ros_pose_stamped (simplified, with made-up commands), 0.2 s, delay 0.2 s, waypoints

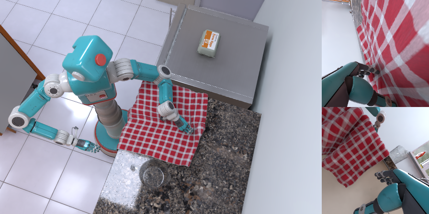R 264 -94 821, 26 43 -86, 44 75 50, 63, tips 10 -8 81, 14 68 82, 3 70 83, -8 70 80, -18 68 68. L 311 378 922, -5 62 -78, -100 -9 -1, 59, tips 10 8 81, 14 -52 85, 3 -70 83, -9 -70 80, -18 -68 68. Camera 614 129 2122, -34 12 -93, 27 96 3
right_pose: {position: {x: 0.2640, y: -0.0937, z: 0.8208}, orientation: {x: 0.253, y: 0.931, z: 0.251, w: 0.072}}
right_gripper: {position: 0.0634}
right_thumb: {thumb_x: 0.0100, thumb_y: -0.0077, thumb_z: 0.0812}
right_index: {index_x: 0.0138, index_y: 0.0683, index_z: 0.0825}
right_middle: {middle_x: 0.0027, middle_y: 0.0696, middle_z: 0.0829}
right_ring: {ring_x: -0.0083, ring_y: 0.0697, ring_z: 0.0805}
right_little: {little_x: -0.0185, little_y: 0.0681, little_z: 0.0679}
left_pose: {position: {x: 0.3106, y: 0.3777, z: 0.9225}, orientation: {x: -0.698, y: 0.637, z: 0.240, w: 0.224}}
left_gripper: {position: 0.0588}
left_thumb: {thumb_x: 0.0100, thumb_y: 0.0077, thumb_z: 0.0813}
left_index: {index_x: 0.0141, index_y: -0.0525, index_z: 0.0848}
left_middle: {middle_x: 0.0027, middle_y: -0.0696, middle_z: 0.0827}
left_ring: {ring_x: -0.0087, ring_y: -0.0702, ring_z: 0.0798}
left_little: {little_x: -0.0184, little_y: -0.0681, little_z: 0.0679}

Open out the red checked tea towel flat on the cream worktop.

right_pose: {position: {x: 0.2639, y: -0.0940, z: 0.8209}, orientation: {x: 0.253, y: 0.931, z: 0.251, w: 0.072}}
right_thumb: {thumb_x: 0.0099, thumb_y: -0.0079, thumb_z: 0.0818}
right_index: {index_x: 0.0138, index_y: 0.0694, index_z: 0.0820}
right_middle: {middle_x: 0.0027, middle_y: 0.0695, middle_z: 0.0827}
right_ring: {ring_x: -0.0082, ring_y: 0.0699, ring_z: 0.0804}
right_little: {little_x: -0.0186, little_y: 0.0690, little_z: 0.0674}
left_pose: {position: {x: 0.3419, y: 0.4233, z: 0.9200}, orientation: {x: -0.698, y: 0.637, z: 0.243, w: 0.220}}
left_gripper: {position: 0.0631}
left_thumb: {thumb_x: 0.0101, thumb_y: 0.0073, thumb_z: 0.0810}
left_index: {index_x: 0.0161, index_y: -0.0632, index_z: 0.0839}
left_middle: {middle_x: 0.0027, middle_y: -0.0697, middle_z: 0.0827}
left_ring: {ring_x: -0.0087, ring_y: -0.0703, ring_z: 0.0798}
left_little: {little_x: -0.0186, little_y: -0.0688, little_z: 0.0672}
